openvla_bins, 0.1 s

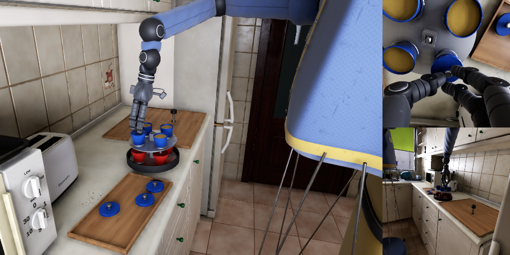R -210 -5 1050, -23 93 28, 2 29 -96, 0, tips 0 -12 175, 15 17 178, -15 2 175. Base. Camera 1462, 4 -93 -38

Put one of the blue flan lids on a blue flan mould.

128 131 129 128 128 128 0 128 127 129 128 129 129 128 129 129 128 128 128
